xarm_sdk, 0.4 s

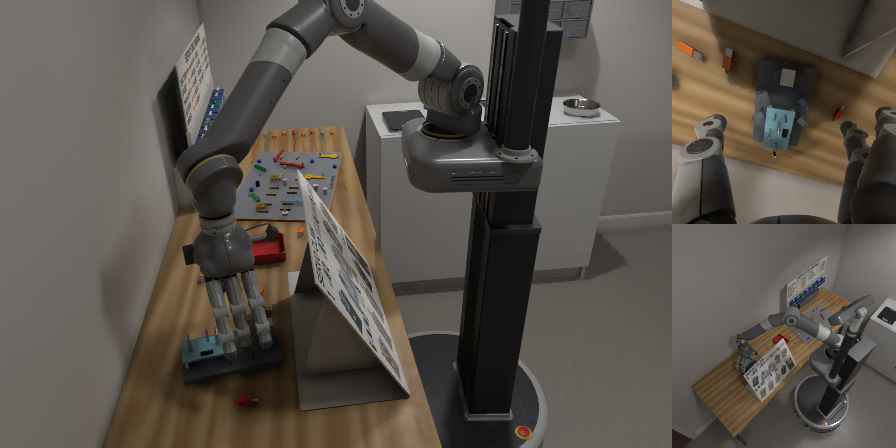R 518 471 971, 0 0 -100, -41 91 0, 152, tips 0 -91 176, 30 119 162, 0 91 178, -30 119 161. Base. Camera 289 1281 1611, 3 -87 -50, -100 -2 -4
arm.set_servo_cartesian([518.1, 471.0, 971.5, 179.8, 0.1, -156.1])
arm.set_gripper_position(850)
arm.move_thumb(0.0, -91.5, 176.2)
arm.move_index(30.3, 118.6, 161.8)
arm.move_middle(0.0, 90.7, 178.2)
arm.move_ring(-30.3, 118.8, 161.3)
base.move(0.0, 0.0, 0.0)

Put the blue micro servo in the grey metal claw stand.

arm.set_servo_cartesian([517.8, 466.9, 978.2, 179.9, 0.1, -157.6])
arm.set_gripper_position(799)
arm.move_thumb(0.0, -82.3, 175.8)
arm.move_index(30.3, 124.5, 157.2)
arm.move_middle(0.0, 80.6, 178.4)
arm.move_ring(-30.3, 124.6, 156.5)
base.move(-0.1, 0.0, 0.0)
